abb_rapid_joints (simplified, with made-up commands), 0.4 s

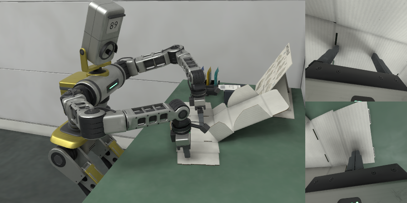R joints 100 48 -99 91 -76 76 -151, 505 -201 16, 9 23 -97, 23 -95 -21, 0. L joints 106 26 -105 89 -81 81 -104, 493 102 16, 9 2 -100, 27 -96 0, 101. Torso joints 231. Base. Camera 750 -1189 661, -33 86 -39, 94 34 -4
T_ROB_R: MoveAbsJ [100.4,47.6,-98.8,90.8,-76.4,75.9,-150.9], v10, fine, tool0;
T_ROB_R: g_MoveTo 0.0;
T_ROB_L: MoveAbsJ [105.8,26.1,-105.1,89.0,-80.7,81.1,-103.7], v10, fine, tool0;
T_ROB_L: g_MoveTo 100.5;
Set_torso [231.2];
Set_base [0.0,0.0,0.0];

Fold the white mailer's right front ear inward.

T_ROB_R: MoveAbsJ [101.6,54.1,-100.7,99.8,-78.3,73.7,-144.5], v100, fine, tool0;
T_ROB_R: g_MoveTo 5.0;
T_ROB_L: MoveAbsJ [104.5,24.6,-105.2,90.3,-81.2,79.9,-104.8], v50, fine, tool0;
T_ROB_L: g_MoveTo 100.3;
Set_base [0.3,0.3,0.1];
